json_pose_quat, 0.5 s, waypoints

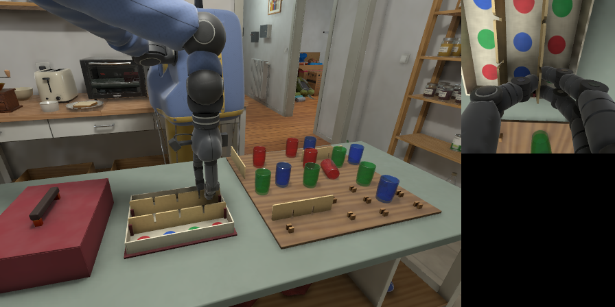R 696 -215 56, -4 1 -100, -99 13 4, 0, tips 0 -9 177, 15 11 178, -15 11 178. Base. Camera 1199 -388 404, -82 39 -42, 42 91 1
{"arm": {"position": [0.696, -0.215, 0.056], "rotation": [0.014, 0.659, -0.752, -0.017], "gripper": 0.000, "thumb": [0.000, -0.009, 0.177], "index": [0.015, 0.011, 0.178], "middle": [-0.015, 0.011, 0.178]}, "base": [0.000, 0.000, 0.000]}

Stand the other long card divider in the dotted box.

{"arm": {"position": [0.696, -0.215, 0.050], "thumb": [0.000, -0.003, 0.174], "index": [0.015, 0.005, 0.175], "middle": [-0.015, 0.004, 0.176]}}
